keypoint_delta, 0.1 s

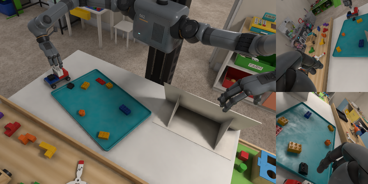R -407 716 858, 2 100 -3, 63 -4 -78, 22, tips 16 20 124, 26 73 125, 6 44 75, -13 40 67. L 371 445 405, 0 100 0, 100 0 4, 96, tips 17 13 122, 29 -106 123, 6 -107 125, -18 -107 121. Base. Camera 1607, 6 72 69, 100 -8 0

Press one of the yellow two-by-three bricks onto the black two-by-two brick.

R546500489495500502507500500t500500500i500500500m500500501r500500501 L500500500 B500500500
